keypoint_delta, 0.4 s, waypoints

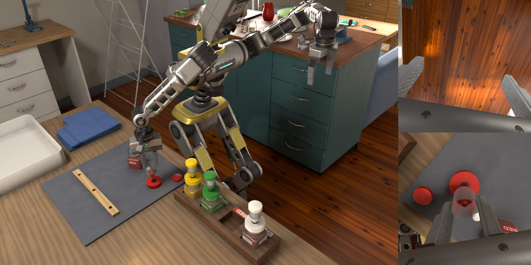R -244 785 977, 0 100 -1, -98 0 -19, 33. L 414 563 1166, 0 100 0, 76 0 65, 110. Base. Camera 894, -4 56 83, 100 8 0

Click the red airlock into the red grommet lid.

R501503499491500500508500504 L500500500 B500500500
